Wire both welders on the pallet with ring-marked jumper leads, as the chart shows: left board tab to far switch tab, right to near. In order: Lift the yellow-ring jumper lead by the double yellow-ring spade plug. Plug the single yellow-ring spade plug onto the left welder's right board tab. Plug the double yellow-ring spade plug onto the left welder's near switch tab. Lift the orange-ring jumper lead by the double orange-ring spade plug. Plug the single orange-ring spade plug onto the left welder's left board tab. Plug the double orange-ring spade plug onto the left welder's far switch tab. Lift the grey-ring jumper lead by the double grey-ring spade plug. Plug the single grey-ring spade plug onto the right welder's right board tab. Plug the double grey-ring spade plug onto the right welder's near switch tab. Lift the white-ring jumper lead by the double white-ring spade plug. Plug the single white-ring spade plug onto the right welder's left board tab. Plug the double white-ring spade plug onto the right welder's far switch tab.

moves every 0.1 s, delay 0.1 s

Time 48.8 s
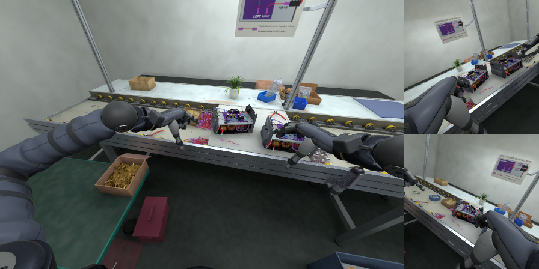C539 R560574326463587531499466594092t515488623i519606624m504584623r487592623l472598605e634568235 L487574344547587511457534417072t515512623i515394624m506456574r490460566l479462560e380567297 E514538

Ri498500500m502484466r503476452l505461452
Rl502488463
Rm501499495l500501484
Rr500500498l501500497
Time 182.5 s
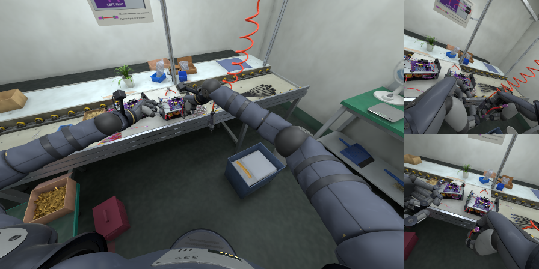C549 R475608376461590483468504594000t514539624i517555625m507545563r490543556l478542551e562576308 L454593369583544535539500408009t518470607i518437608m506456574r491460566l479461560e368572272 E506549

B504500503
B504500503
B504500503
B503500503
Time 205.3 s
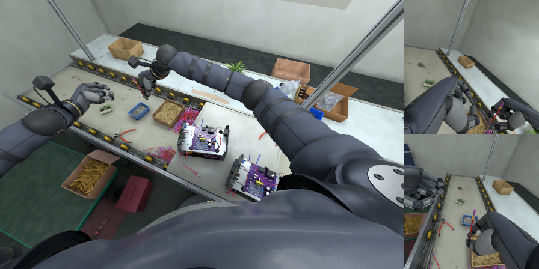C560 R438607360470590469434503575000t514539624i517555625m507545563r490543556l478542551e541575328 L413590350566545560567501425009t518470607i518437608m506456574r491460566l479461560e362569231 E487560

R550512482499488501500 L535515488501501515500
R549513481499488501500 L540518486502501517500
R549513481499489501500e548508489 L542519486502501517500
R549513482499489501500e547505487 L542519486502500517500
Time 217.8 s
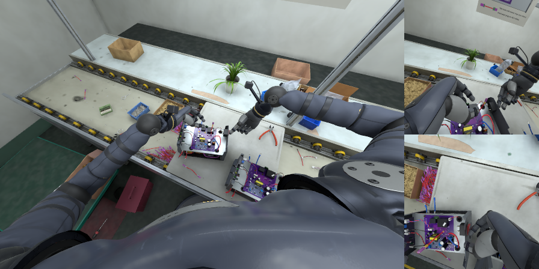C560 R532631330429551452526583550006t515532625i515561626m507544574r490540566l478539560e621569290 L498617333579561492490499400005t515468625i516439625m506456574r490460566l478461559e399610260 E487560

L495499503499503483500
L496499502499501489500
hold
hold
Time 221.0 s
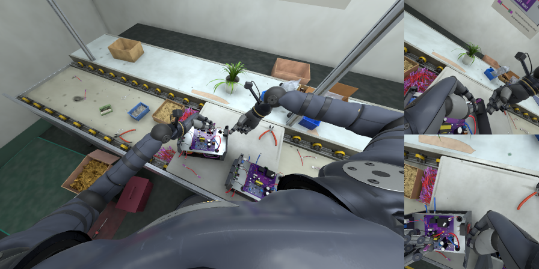C560 R532631330429552452526583550000t515540624i517552626m507544568r491541560l479540555e621569290 L508623333591540491498484401000t515460625i516445626m506456568r490460560l479460555e410618256 E487560

Rt500503499 L505503500506502518500m500500497r500499498l500499498
L505503500506503518500
L505503500505503517500
L505502499505502517500m500499498r499499499l500499499
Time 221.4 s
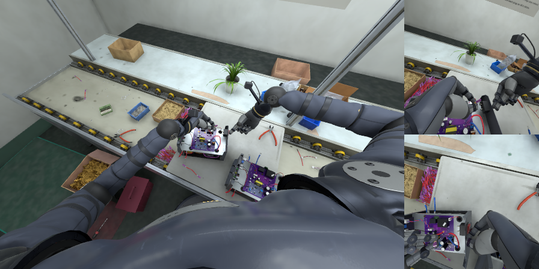C560 R532631330429552452526583550000t515540624i517552626m507544568r491541560l479540555e621569290 L510625333574567493497493400000t515460625i516445626m506456564r490459557l478459552e413616263 E487560

L505503499506502518500e509492519
R499500499500500499500 L505504499506502518500
L505505500505502518500
L505505500505502517500
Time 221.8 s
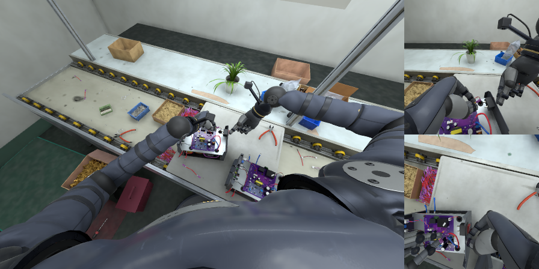C560 R531631330429552452527582550000t515540624i517552626m507544568r491541560l479540555e621569290 L511627333554584498495501400000t515460625i516445626m506455562r490458556l478458551e417613270 E487560

L505505500505502517500
L505506499505503518500
L505507499506503518500
L505507500506502518500
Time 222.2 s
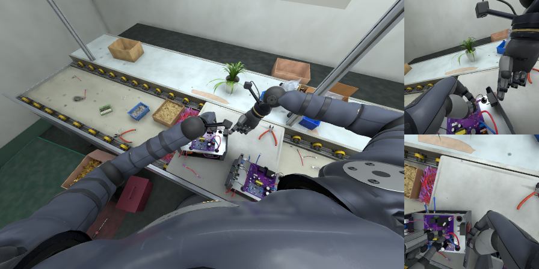C560 R531631330430552452527582550000t515540624i517552626m507544568r491541560l479540555e621569291 L513630333530595503490507401000t515460625i516445626m506455562r490458556l478458551e424610277 E487560

L505508500505502517500
L505512499504502512500e512494509
L504514499502501507500
L501509499501500504500
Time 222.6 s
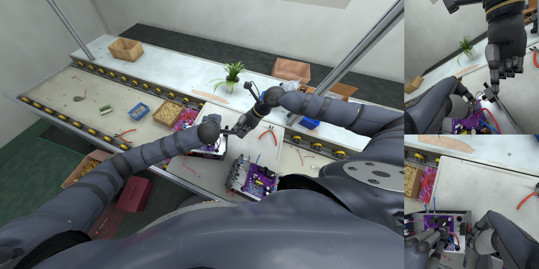C560 R531631330429552452527582550000t515540624i517552626m507544568r491541560l479540555e620569291 L514634333507599511485512402000t515460625i516445626m506455562r490458556l478458551e430607282 E487560

R499500500 L500503499
hold
hold
L500501500497501500500
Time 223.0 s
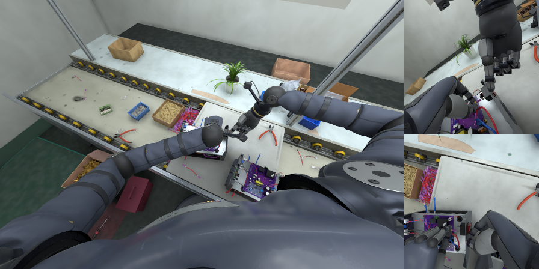C560 R531631330429552452527582550000t515540624i517552626m507544568r491541560l479540555e620569291 L514637333503599512485512402000t515459625i516445626m506455562r490458556l478458551e432607283 E487560

R500500500 L501501500494502500500
L501501500
L502501499
hold
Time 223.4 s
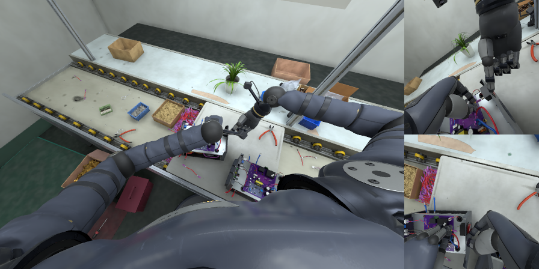C560 R531631330429552452527582550000t515540624i517552626m507544568r491541560l479540555e620569290 L515637333503600506483507402000t514459625i516445626m506455562r490458556l478458551e432607283 E487560

L502500499
L502500499
hold
hold
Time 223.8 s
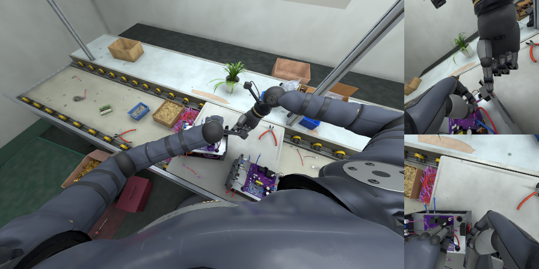C560 R531631330429552452527582550000t515540624i517552626m507544568r491541560l479540555e620569291 L516637333503600506483507402000t514459624i516445626m506455562r490458556l478458551e433607283 E487560

hold
L501500499499497502500e505497504
L501500498499494503500e508494506
L502500498500493501500e507494506
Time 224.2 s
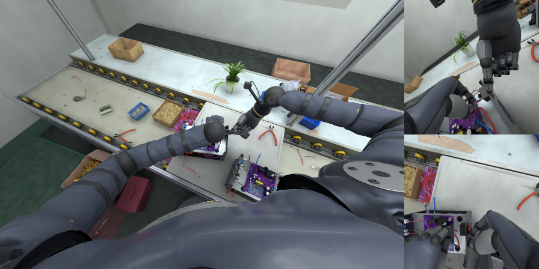C560 R531631330430552452527582550000t515540624i517552626m507544568r491541560l479540555e621569291 L516637333501600506486506401000t514459624i516445626m506455562r490458556l478458551e434606284 E487560

L501500498500494500500
L501500498500496500500e503495505
L502501498500497500500e502493507
L502501498500497500500e502493506
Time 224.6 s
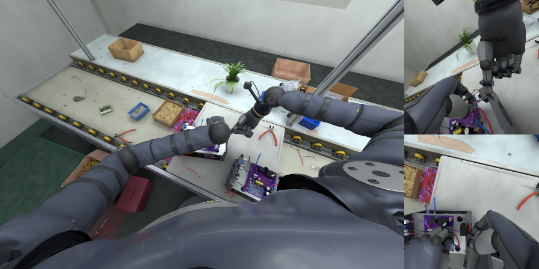C560 R531632330429552452527582550000t515540624i517552626m507544568r491541560l479540555e620569291 L516637332500600506494506400000t514458624i516444626m506455562r490458556l478458551e436604286 E487560

L502501498e502494505
L502500499500499500500
hold
hold
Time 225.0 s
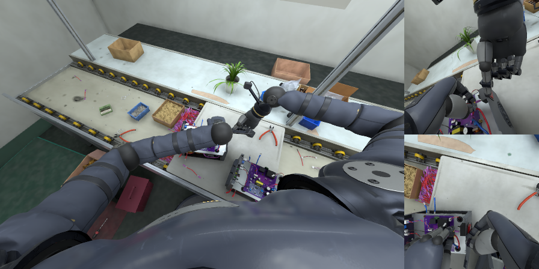C560 R531632330430552452527582550000t515540624i517552626m507544568r491541560l479540555e620569290 L517637332500600506496506400000t513458624i516444626m506455562r490458556l478458551e437601288 E487560

hold
L501500499e500497502
R499500500 L502501498e500494505
R498500500 L503501498e501493506
L503500498e501494505
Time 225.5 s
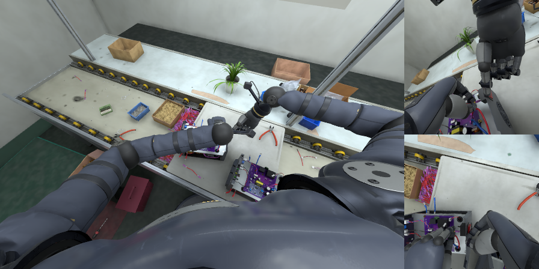C560 R531632330430552452527582550000t515540624i517552626m507544568r491541560l479540555e620569291 L517637332500600506496506400000t513458624i516444626m506455562r490458556l478458551e437600289 E487560

hold
hold
L500500500r500499499
R499500499 L500500501499501500500t503493498i502511496m500500502r500500501l501501501
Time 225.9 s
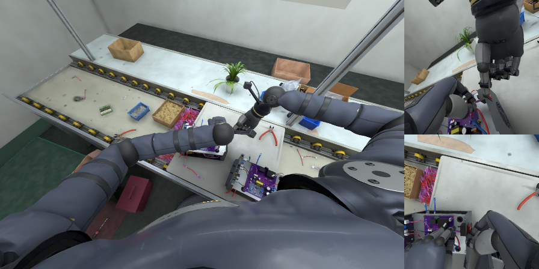C560 R531632330430552452527582550000t515540624i517552626m507544568r491541560l479540555e620569291 L518637332500600506497506400000t513458624i516444626m506455562r490458556l478458551e437598291 E487560

L499500501499507500500t503501499i501503498m500501507r500501504l501501503
R499500500 L499500502498513501500t502506500i500498499r500501506l501502504
L498500502498516501500t502506500i500497499r500501505l501502507
L498500502498517501500t501507501m500500502
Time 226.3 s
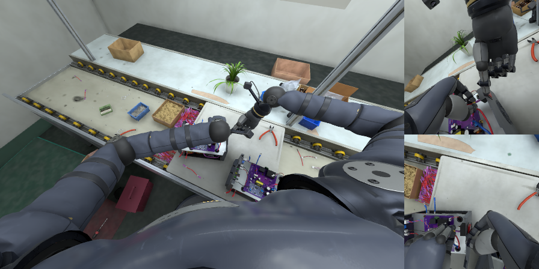C560 R531632330430552452527582550000t515540624i517552626m507544568r491541560l479540555e620569291 L518637332499600504483503401000t515460624i516443625m506456569r490459561l479460555e434597291 E487560

L498500502498517502500t500507501m500500502r500500502
L498500502498515502500m500500502r500500502l500500501
L498500501498509501500t499507501m500500502r500500502e492492504
L498501500499503500500t498506501m500500502r500500502
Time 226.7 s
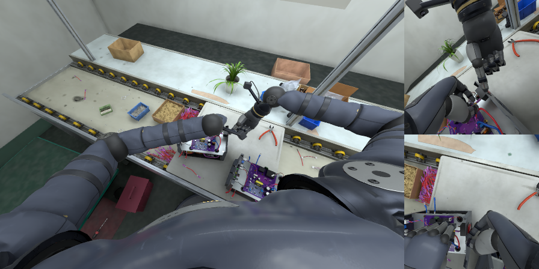C560 R531632330429552452527582550000t515540624i517552626m507544568r491541560l479540555e620569291 L517637333497600501461500408000t517463623i516441625m506456571r490459564l479461559e429594293 E487560

Lt498506502m500500502
Lt497506502
Lt498506501i500503500m500501501
L497502499t498504501
L496502498i500504500
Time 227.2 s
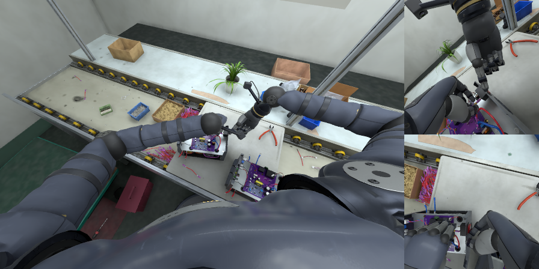C560 R531632330429552452527582550000t515540624i517552626m507544568r491541560l479540555e620569291 L517636333498600501460500408000t516464624i516441625m506456573r490459566l479461559e428593294 E487560

L496502498i500504500
L497502498t498505501i500504500
L498502498t499500500i501503499
Lt500494498i502510496m500500498r500500498l500500498
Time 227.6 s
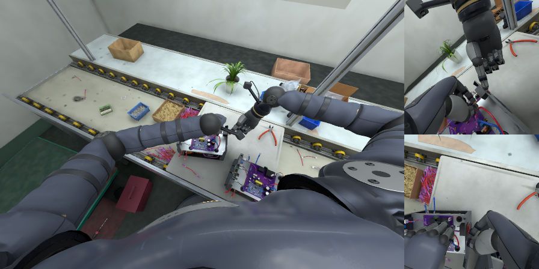C560 R531632330429552452527582550000t515540624i517552626m507544568r491541560l479540555e620569291 L516636333498600501460500408000t516461623i516445626m506457574r490459566l479461559e428593293 E487560

Lt500488496i503516493m500500497r500500497
Lt500487496i503518493m500500497l501500497
Lm500500497r500500497
Lm500500497r500500497l501499497
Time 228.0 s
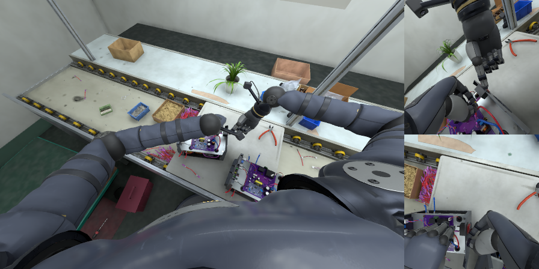C560 R531632330429552452527582550000t515540624i517552626m507544568r491541560l479540555e620569291 L516637333498600501460500408000t517460623i516445625m506457572r490459563l478461558e428593293 E487560

Lt500488495l500500498
L499501500t500492497i502513495m500501500r500500501l501500500
L499500501t499499500i500504498m500500504l500500502
L500499502t498505501i499497499m500500505r500502503l500500502
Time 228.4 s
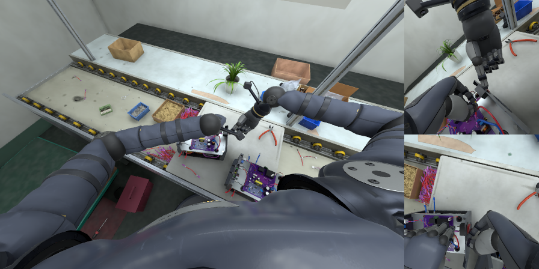C560 R531632330429552452527582550000t515540624i517552626m507544568r491541560l479540555e620569291 L516637333498600501460500408000t517459623i517445626m506457568r490459560l479461555e428593293 E487560

L500499502t498505501m500499504r500501503l500500502
R499500500 L498499502t498505501i499497500r500500502l500500502
L496500501t498505501r500500502
Rt500502499 Lr500499502l500500502
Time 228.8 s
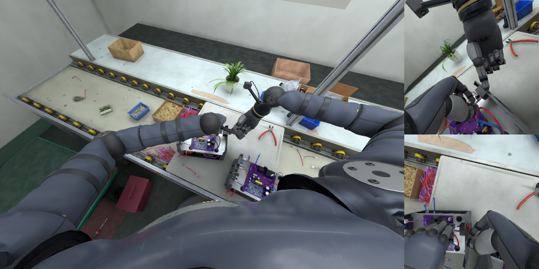C560 R531632330429552452527582550000t515540624i517552626m507544568r491541560l479540555e620569291 L516636333498600501460500408000t516463624i516442625m507456574r490461564l479461558e428593294 E487560

Lt497504501
Lt497505501
hold
Rt500503499 Lt498499501i500503500
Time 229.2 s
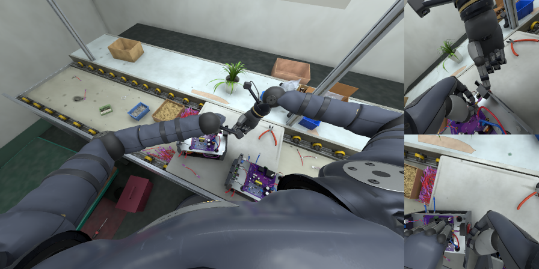C560 R531632330429552452527582550000t515540624i517552626m507544568r491541560l479540555e620569291 L516636334498600501460500408000t515463624i516441625m507456574r490460566l479461560e427593293 E487560

L498501499t499497500i500504500
L499501498t500496500i501505500
L499502498t500502500i501505500
Lt500498499i500503499
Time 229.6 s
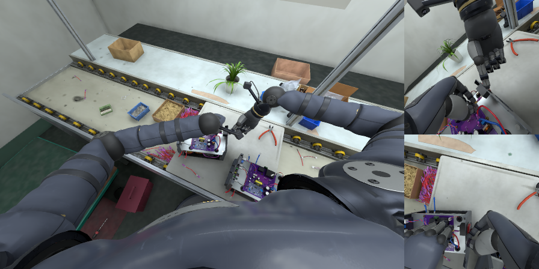C560 R531632330429552452527582550000t515540624i517552626m507544568r491541560l479540555e620569291 L515636333498600501460500408000t515460624i516444626m507456574r490460566l479461560e427593293 E487560

L500502499t501491497i502510496m500500498r500500498l500500498
Lt502485495i503516493m500500497r500500497
Lt502484494i503518492m500500497r500500497l501500497
Lm500500497r500500497
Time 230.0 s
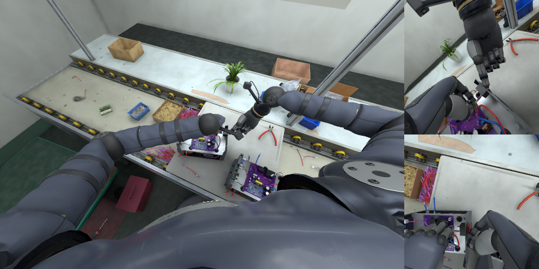C560 R531632330429552452527582550000t515540624i517552626m507544568r491541560l479540555e620569291 L515637333498600501460500408000t515459624i517445626m507456572r490460564l478461558e427593293 E487560

Lm500500497r500500497l501499498
Li503518493m500500497r500500497l501499498
Lt502481493i504521491m500500497r500500497l500500498
R499500500 Lt504473487i506529485m500500497r500500497l500500498
L501500499t504472486i506530484m500500497l500500498
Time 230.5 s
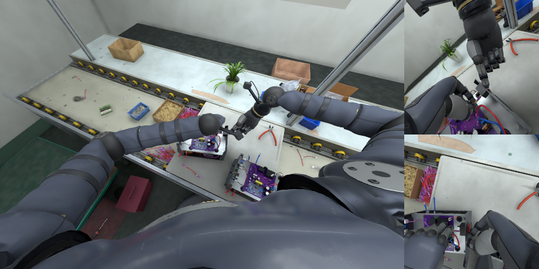C560 R531632330429552452527582550000t515540624i517552626m507544568r491541560l479540555e620569291 L515637333498600501460500408000t515459624i516445626m507456567r490460560l479460555e427593293 E487560

R499500500 L503500499t503475488i505527486m500500497r500499498l500499498
R498499500 L505500499t502482492i504520490l500499498
R497499500 L505500498t503479490i505523488m500499498r500499498
R496499501 L506499498t503476488i505526486r499499499l500499499
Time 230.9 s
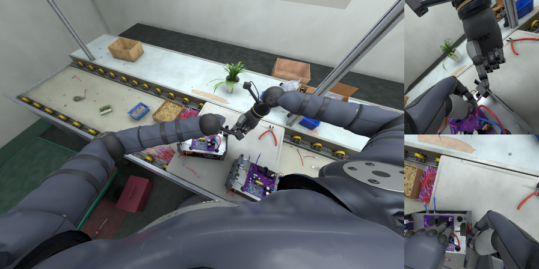C560 R531632330430552452528582550000t515540624i517551625m507544568r491541560l479540555e620569291 L516637333497600501460500408000t515456623i517448625m507456564r490459557l479459552e428593293 E487560

L505499498500500499500t504474487i506527485r499499499
R496500500 Lr499498499
hold
hold
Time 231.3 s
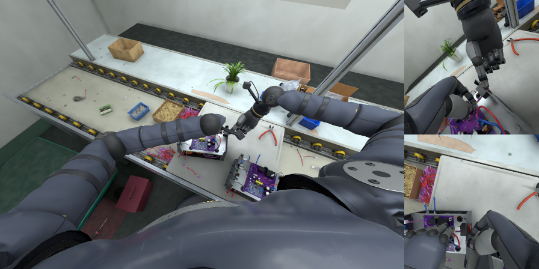C560 R531632330430553452528582550000t515540624i517551625m507544568r491541560l479540555e620569291 L516637333497600501461500408000t513455623i517449625m507455563r490458556l478458551e428593293 E487560

R495499500 L506500497500501499500
R494499501 L507500497
L507499497
L507499496
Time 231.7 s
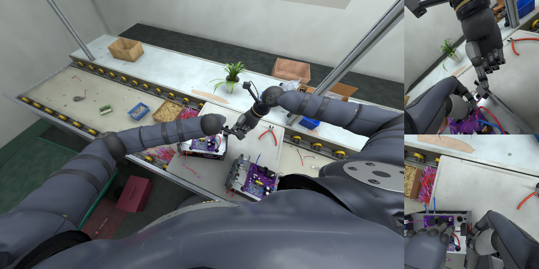C560 R531632330430553452528582549000t515540624i517551625m507544568r491541560l479540555e620569291 L516637333497600501461500408000t513455622i517449624m507455563r490457556l478458551e428593293 E487560

hold
hold
hold
R493500501 L509499496
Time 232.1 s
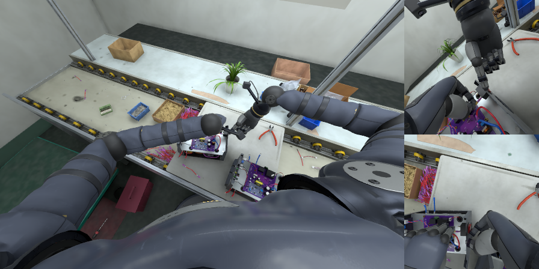C560 R531632330430553452528582549000t515540624i517551625m507544568r491541560l479540555e620569291 L516637333497600501461500408000t513454622i517449624m507455563r490457556l478458551e429593293 E487560

R491500501 L510499496
hold
Rt501504499
hold
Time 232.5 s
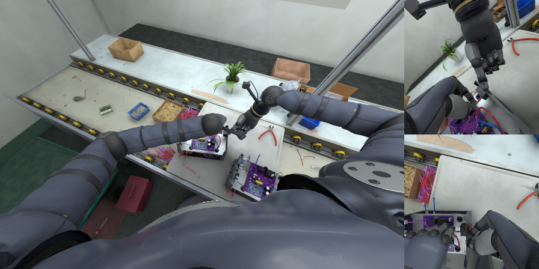C560 R531632330430553452529582549000t515540624i517551625m507544568r491541560l479540555e620570292 L517637334496600501461500408000t513454622i517449624m507455563r490457556l478458551e429593294 E487560

hold
R494499500 L507500497t505481491i504521489
R496500500 L504500498t504484493i503518491
R498500500 L502500499t504487494i503515493
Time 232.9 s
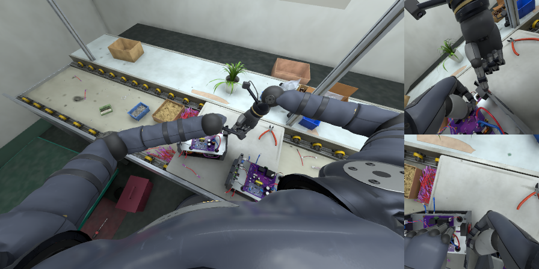C560 R531632330430553452528582549000t515540624i517551625m507544568r491541560l479540555e620569292 L517637334497600501461500408000t513455622i517449624m507455563r490457556l478458551e429593294 E487560

R500500500 L500500499t503489495i502513494
Lt503490496i502512495
Rt500503499 L500501500t503490497i502511496
Lt503491497i501510496
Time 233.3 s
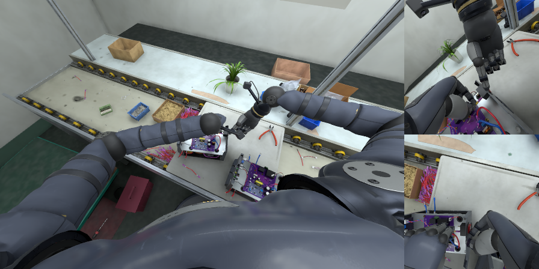C560 R531632330430552452527582550000t515540624i517552625m507544568r491541560l479540555e620569291 L516636334498600501461500408000t513456623i517449625m507455563r490457556l478458551e428593293 E487560

L501501499
L500500500
Lt503491497
hold
